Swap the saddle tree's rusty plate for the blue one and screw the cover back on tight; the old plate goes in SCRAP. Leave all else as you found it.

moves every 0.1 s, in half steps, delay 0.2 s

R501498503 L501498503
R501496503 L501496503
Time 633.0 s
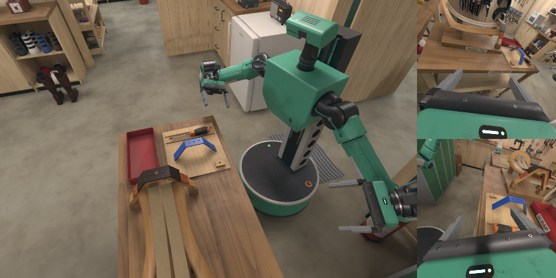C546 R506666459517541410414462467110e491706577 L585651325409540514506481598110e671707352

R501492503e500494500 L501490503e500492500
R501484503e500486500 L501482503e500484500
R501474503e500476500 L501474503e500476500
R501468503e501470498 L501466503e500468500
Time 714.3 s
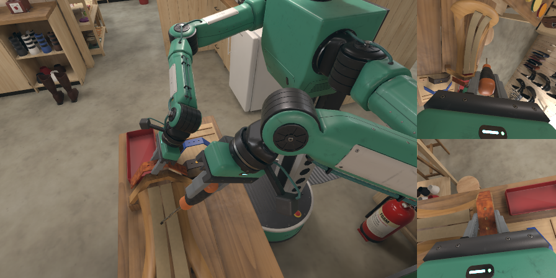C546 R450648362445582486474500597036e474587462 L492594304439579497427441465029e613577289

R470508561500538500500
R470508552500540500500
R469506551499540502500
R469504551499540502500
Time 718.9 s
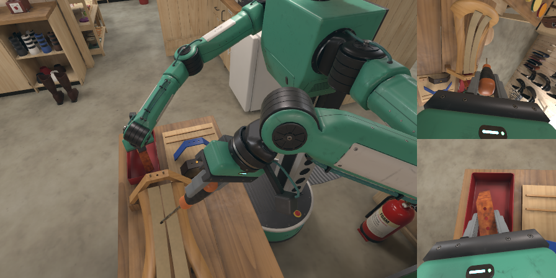C546 R419682414472582550587500549042e478610465 L492594305439579496427441465029e613576289

hold
R504490500
R508472495
R517456492500494500500
R531446491499486502500
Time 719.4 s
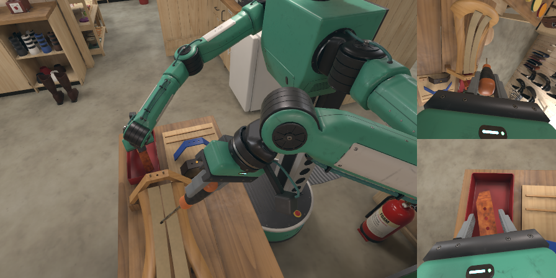C546 R419682414472582550587500549056e478609465 L492594305439579496427441465029e613576290

R544452497501476503500
R552468504502468501500
R557484507502464501500
R556488508502464501500
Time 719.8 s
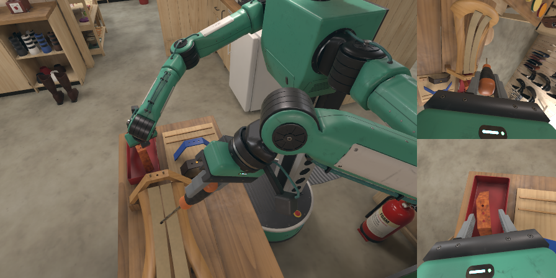C546 R424672412466582547582501557056e473605472 L492594305439579497427441465029e613576290

R555490506502464501500e486488538
R555490506502462501500e486484534
R555490506501462503500
R558490505499464502500
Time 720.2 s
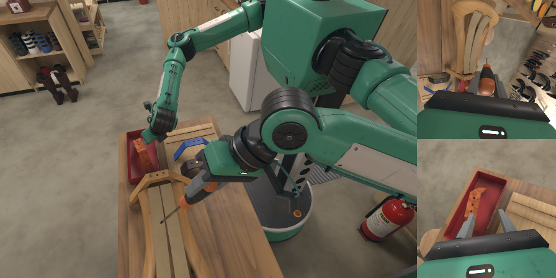C546 R436670413454581537564501577056e469604483 L492594305439579497427441465029e613576290

R558488505500464500500
R558488505502464501500
R558490505502464501500
R558492505501464503500
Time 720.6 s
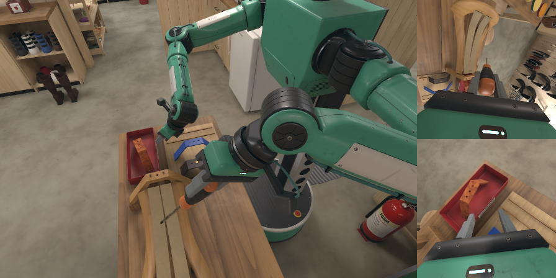C546 R446668413445580525543502590056e467601490 L492594305439579497427441465029e613577290

R561494504501462503500
R561496504502462501500
R562502505502464501500
R568506504502464501500
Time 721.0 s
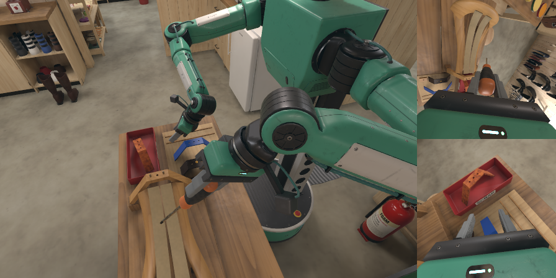C546 R460666414439579508514501599056e466599495 L492594305439579497427441465029e613577289

R570512505502466501500
R565518505499468502500
R553518505499474502500e501504498
R539514505500482500500e500500496
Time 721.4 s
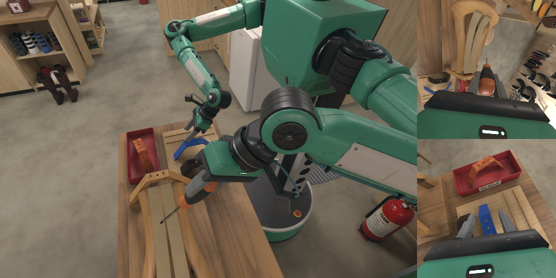C546 R474667414438578492488500599056e465598497 L492594305439579496427441465029e613577289

R523506505500490500500
hold
R503500502
hold
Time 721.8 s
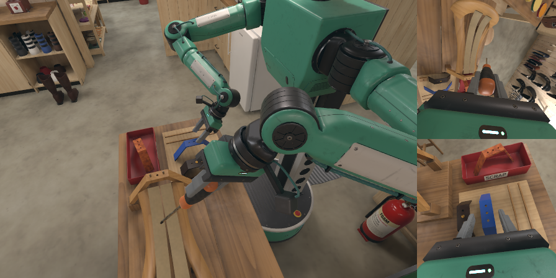C546 R482670415439577483473500596056e465599496 L492594305439579496427441465029e613577289

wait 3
R500498500
hold
hold
R501500503
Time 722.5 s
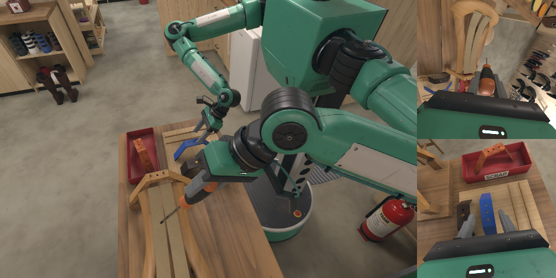C546 R482671414439577483473500596056e465599496 L492594305439579496427441465029e613577289

R496512502
R488524500
R483534497
R480536497
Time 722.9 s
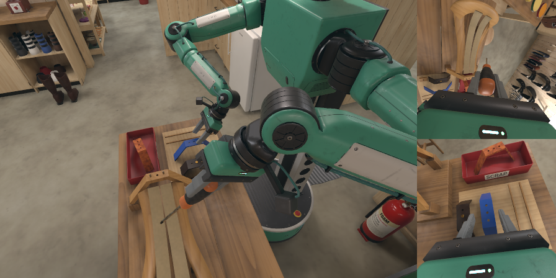C546 R482672414439577483473500596056e466599496 L492594305439579496427441465029e613577289

R485532498
R488522500
R496512500
R499502502
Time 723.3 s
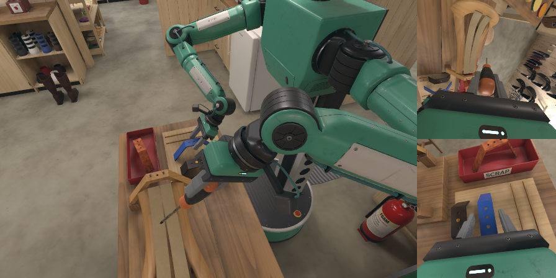C546 R478680413439577483473500596056e466603496 L492594305439579496427441465029e613577289

hold
hold
R501498503500500500467
hold
hold
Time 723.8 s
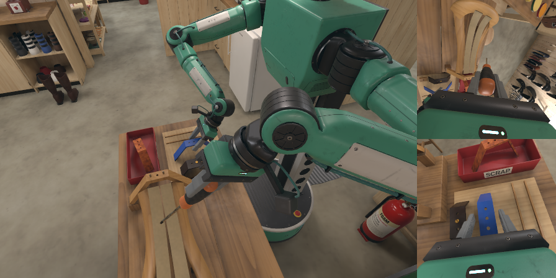C546 R477681413439577483473500596056e467603497 L492594305439579496427441465029e613577289

hold
R503496502
R503478502
R500456500
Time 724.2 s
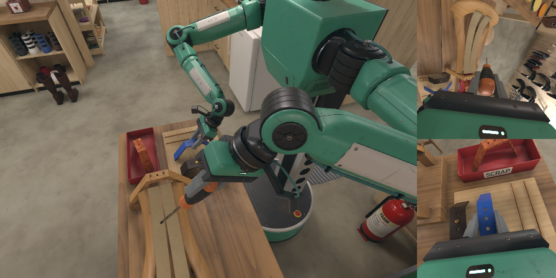C546 R477681413439578483473500596036e467603497 L492594305439579496427441465029e613577289

R492432490
R485416479
R473412460
R460420443
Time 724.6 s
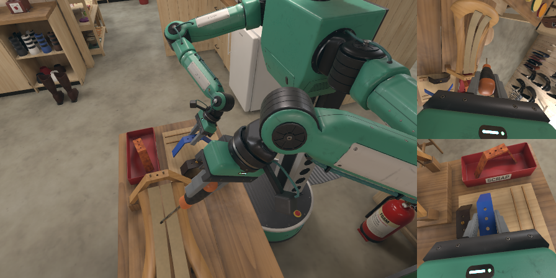C546 R476671411439578483473500596036e465599497 L492594305439579496427441465029e613577289

R453430431
R448436428
R445446424
R443458421
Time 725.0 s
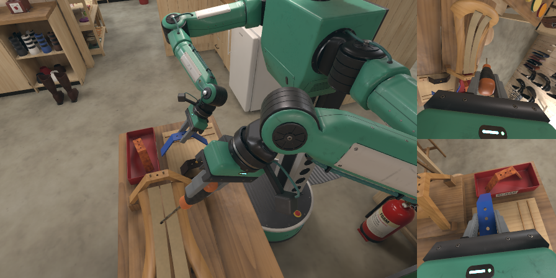C546 R467656399439578484473500596036e465589491 L492594305439579496427441465029e613577289

R441470417
R443478413
R455486409
R472490403e535500411
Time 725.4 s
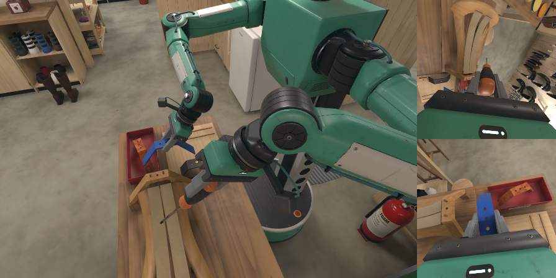C546 R454648381439578484474500596036e467585481 L492594305439579496427441465029e613577289

R496496406
R515500418
R519508442
R514510466
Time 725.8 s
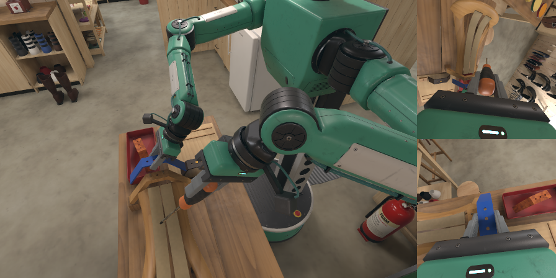C546 R449647361439578484474500596036e474585463 L492594305439579496427441465029e613576289

R506508487
hold
hold
hold
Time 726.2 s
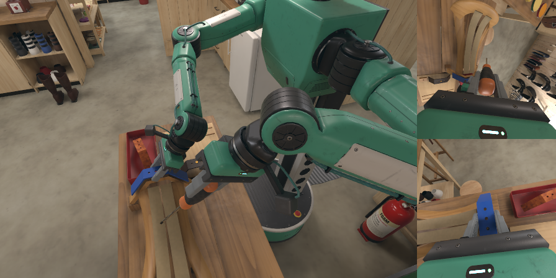C546 R451650354439578483474500596036e479588455 L492594305439579496427441465029e613576289

hold
hold
hold
R504496505
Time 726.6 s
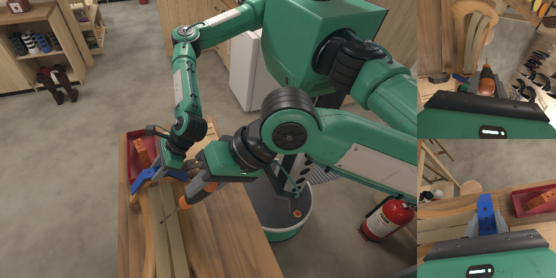C546 R451650354439578483473500596036e479588455 L492594305439579497427441465029e613576289

hold
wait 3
R502500504
R502504504
R502506504
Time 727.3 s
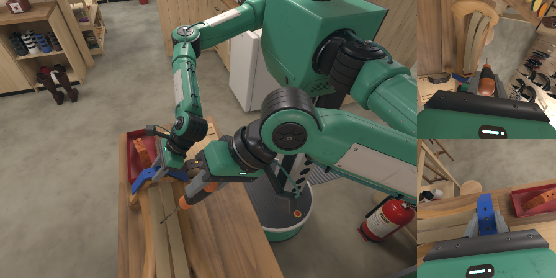C546 R452650354439578483473500596036e479588455 L492594305439579496427441465029e613576289

R503504502
R503504502
R503504502
R502504504
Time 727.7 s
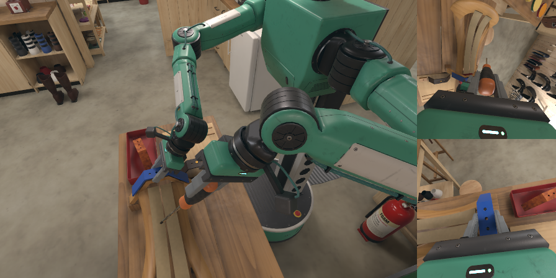C546 R452652354439578483473500596036e479589455 L492594305439579496427441465029e613576289

R502506504
R502508504
hold
R502500504
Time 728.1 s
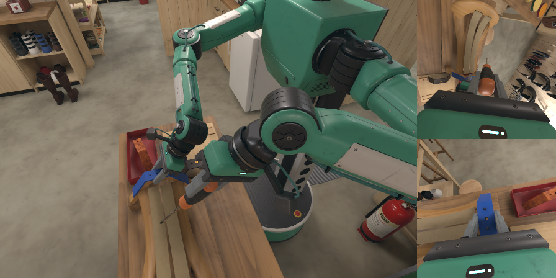C546 R452654354439578483473500596036e479590454 L492594305439579496427441465029e613576289

hold
hold
R502496504
hold
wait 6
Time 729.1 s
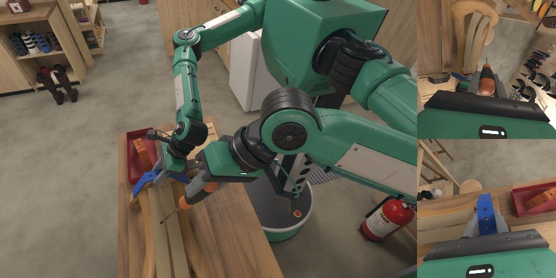C546 R452654354439577483473500596036e479591454 L492594305439579496427441465029e613576289

R502496504500500500530
hold
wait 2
R503496502
R507482504
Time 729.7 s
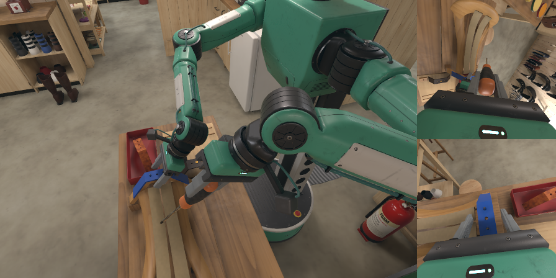C546 R452654354439578483473500596066e479590455 L492594305439579496427441465029e613576289

R513466510
R512448526
R508442547
R498462576
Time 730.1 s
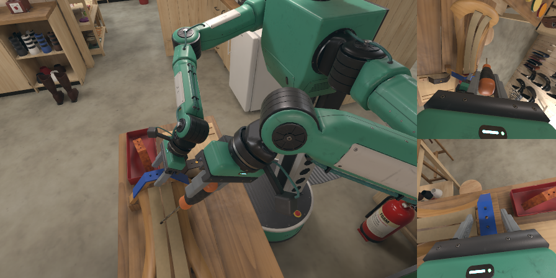C546 R453651355439578483473500596066e479589455 L492594305439579497427441465029e613576289

R494490595
R513520594
R539538582
R565552563e491524530
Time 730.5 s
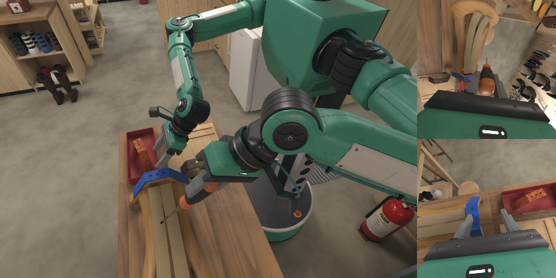C546 R453644368439577483473500596066e471584468 L492594305439579497427441465029e613576289

R577558550e499526509
R579558544501500503500e503534502
R577560543
R573564542
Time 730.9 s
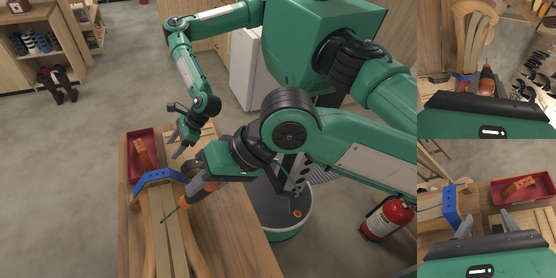C546 R464653382439577483473500596066e468588477 L492594305439579496427441465029e613576290

R568570539
R554572531
R540566522
R526552516
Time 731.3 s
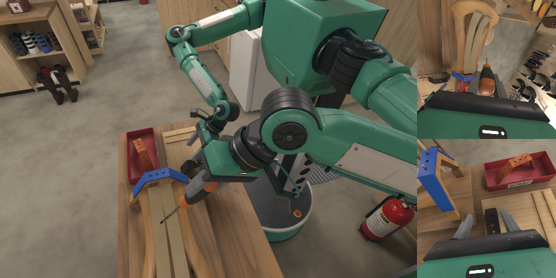C546 R479667390438577483473500596066e470597477 L492594305439579496427441465029e613576289

R517534510
R507516507
hold
R501498503
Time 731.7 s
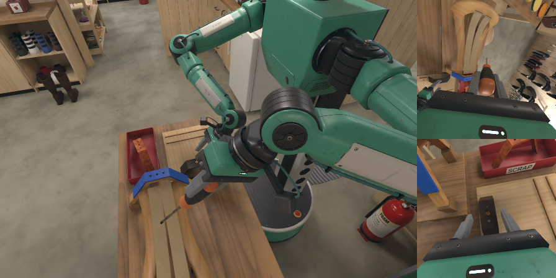C546 R486679393438577483473500596066e472605476 L492594305439579497427441465029e613576289

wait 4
R499498502
hold
hold
R501500503
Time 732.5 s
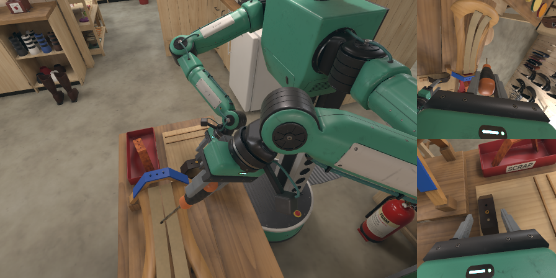C546 R486679393438577483473500596066e472605476 L492594305439579496427441465029e613576289

R496510502
R491524499
R485534498
R480538497
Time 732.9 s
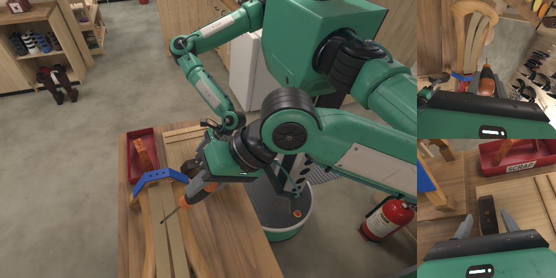C546 R485680393438577483473500596066e472606476 L492594305439579496427441465029e613576289

R482532498
R488522500
R496510500
hold
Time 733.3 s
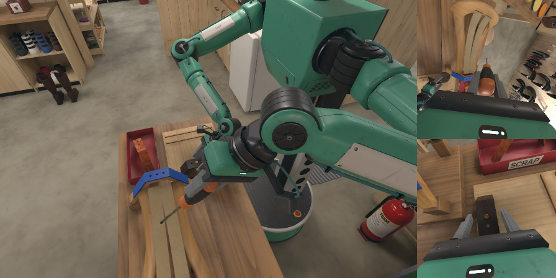C546 R481688392438577483473500596066e473609476 L492594305439579496427441465029e613576289

hold
R501498503
R501498503500500500467
hold
hold
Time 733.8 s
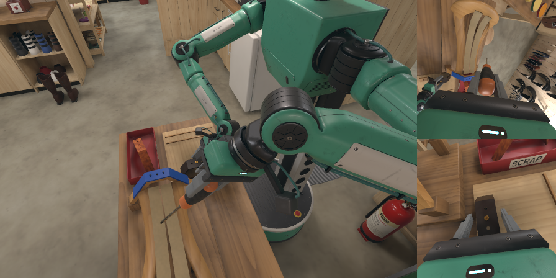C546 R480690392438577483473500596066e474610476 L492594305439579496427441465029e613576289

hold
R501494503
R501480503
R501460503
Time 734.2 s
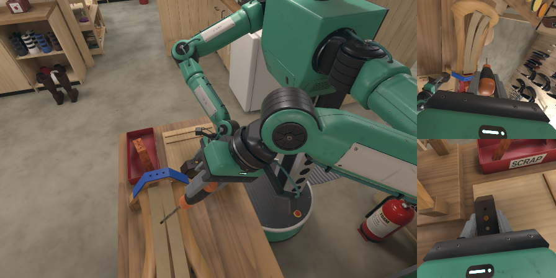C546 R480690392438577483473499596046e474610476 L492594305439579496427441465029e613576289

R497436498
R487418494e484448500
R476408485e484440500
R466406479e487440499
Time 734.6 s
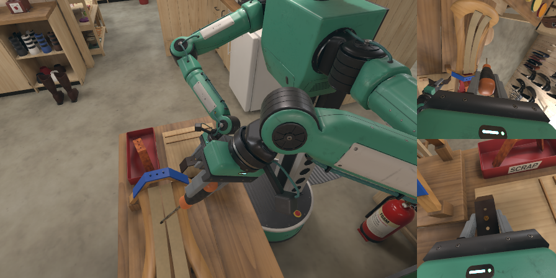C546 R480682392438577483473500596046e472606477 L492594305439579496427441465029e613576289

R457408474
R451412472
R445418467
R437426461
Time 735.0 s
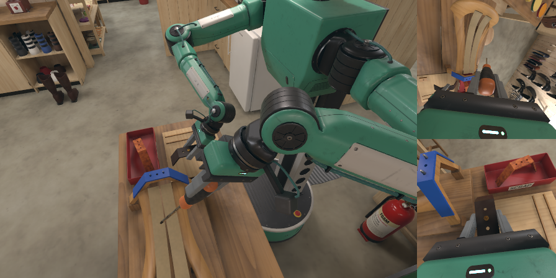C546 R473663387438577483473499596046e469593477 L492594305439579496427441465029e613576289

R428444453
R425462447
R435478434
R455488421
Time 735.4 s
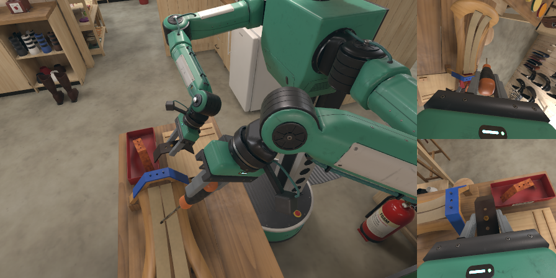C546 R459648379439577484473499596046e469585475 L492594305439579496427441465029e613576289

R485496418
R509502424
R518508443
R515512467497500501500
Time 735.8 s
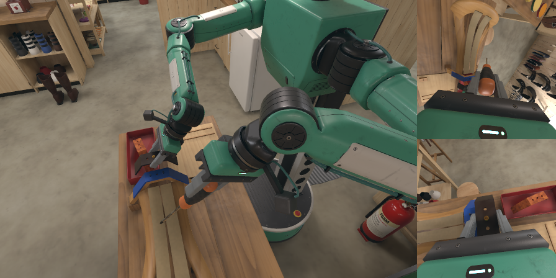C546 R449646365439577484474499596046e474585463 L492594305439579496427441465029e613576289

R507510488
R503504499
hold
hold
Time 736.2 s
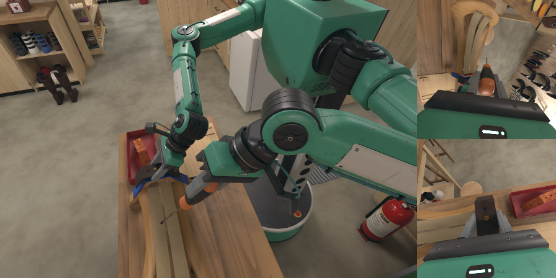C546 R452648354438577483474500596046e479587455 L492594305439579497427441465029e613576289

hold
hold
R502500504
R502504504
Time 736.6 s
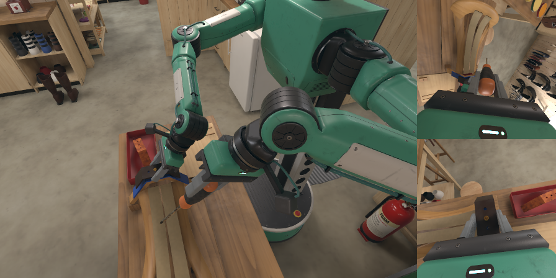C546 R452648354438577483473500596046e479588455 L492594305439579496427441465029e613576290

R502506504
R502506504
R501506503
R501506503
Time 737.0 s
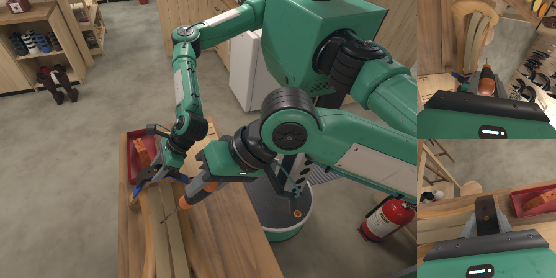C546 R452649354438577483473500596046e479588455 L492594305439579496427441465029e613576289

R502506504
R502506504
R502508504
R501508503
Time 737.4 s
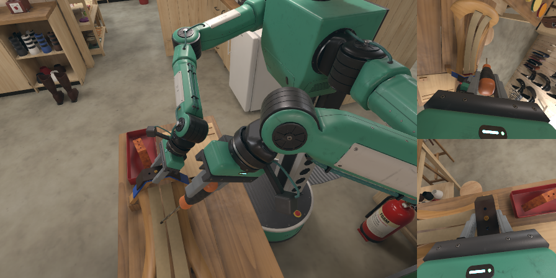C546 R452651354438577483474500596046e479589455 L492594305439579496427441465029e613576289

R503506502
R503502502
hold
hold
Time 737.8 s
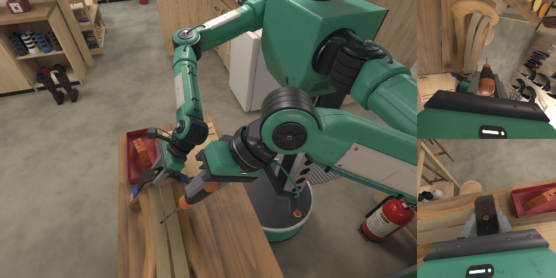C546 R452653354438577483474500596046e479590455 L492594305439579496427441465029e613576289

R501498503
hold
hold
hold
R501498503500500500520
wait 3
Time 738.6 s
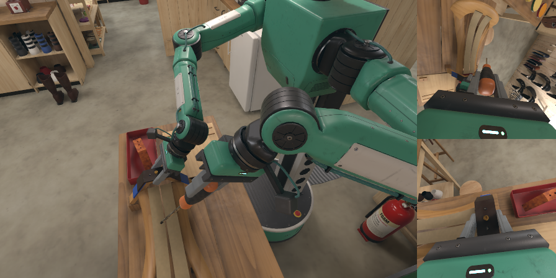C546 R452653354438577483473500596047e479590455 L492594305439579496427441465029e613576289

R505492503
R511476505
R516460512
R517444529500496500500
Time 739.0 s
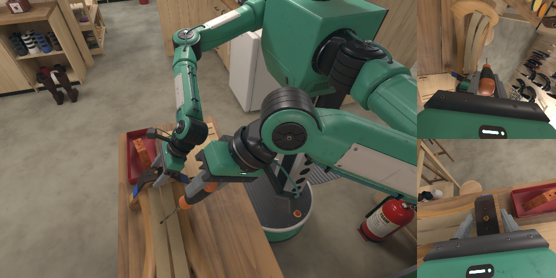C546 R452653354438577483473500596066e479590455 L492594305439579496427441465029e613576289

R515444552500492500500
R509460578500488500500
R504482596500482500500 L498494511499500497500
R501492606500480500500 L488492523501498494500
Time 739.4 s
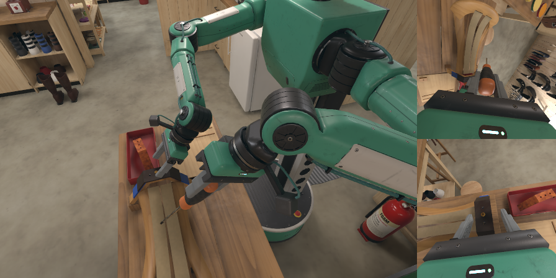C546 R455643359439577481471500596066e475585461 L492594305439579497427441465029e613576289

R501498606500478500500e464486612 L475488541503494488500
R501502606500476500500e471482616 L462486559507490481500
R502504604500474500500e479488618 L452486574507488476500
R502504604500472500500 L444488583508488475500
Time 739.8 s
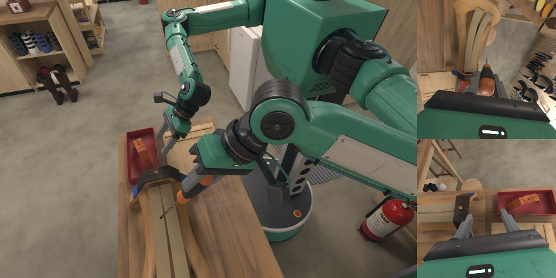C546 R455640379442576473458500591066e466581484 L490593309443582497425445463029e606576289

R502504600500472500500 L442492587507488474500
R503506591500474500500 L443496589507488474500
R505504576501480498500 L442502587505486473500
R504504554501486498500 L440510583505484473500e371480545
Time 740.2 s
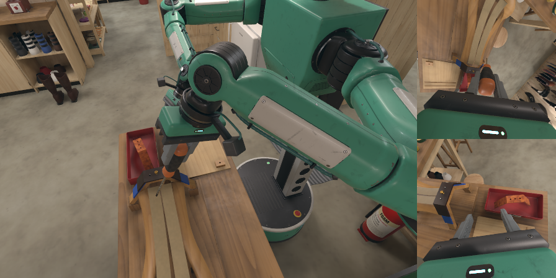C546 R455641400448576461441500580066e463579510 L478591325459591498420463454029e579573289

R502502534500490500500 L438518579506484471500
R501500517 L438524575504484470500
L440532567504484470500
L450538554502486473500e411492561
